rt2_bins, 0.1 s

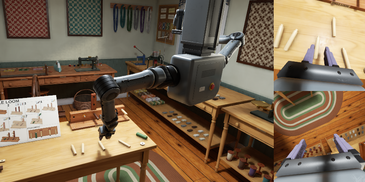R 383 -508 430, 14 6 -99, 91 -41 10, 94. L 328 422 84, 56 -12 -82, -21 -98 0, 34. Base. Camera -722 1050 836, 72 -61 -33, -63 -78 6

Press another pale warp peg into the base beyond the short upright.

0 128 128 128 128 128 128 0 127 129 128 128 128 128 162 128 128 128
